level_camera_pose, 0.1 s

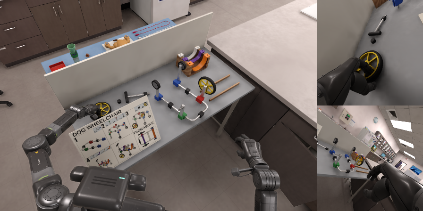R 400 855 400, 1 88 47, 1 -47 88, 33, tips 15 23 124, 24 71 126, 6 71 125, -10 41 66, -21 39 60. L -383 1160 747, 0 100 0, -34 0 -94, 22, tips 15 -28 124, 23 -65 125, 6 -65 125, -10 -40 67, -22 -39 60. Base. Camera 1179, 3 81 59, 100 -3 0
R600714350501588547501453588033t500500500i500500500m500500500r500500500l500500500 L404790437500600500466500406022t500500500i500500500m500500500r500500500l500500500 B500500500

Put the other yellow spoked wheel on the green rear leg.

Rt500500501r500500499 L404790437500600500466500406014t500497500i500504500m500505500l501500499
